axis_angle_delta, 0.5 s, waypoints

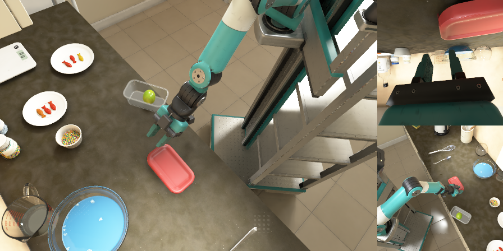R 646 380 994, 53 51 -68, -73 68 -7, 36. Camera 582 713 1696, -4 -49 -87, -99 -6 8

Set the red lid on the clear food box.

position: -0.5 1.6 -0.2; rotation: 0.60 -0.34 -0.72 3.0
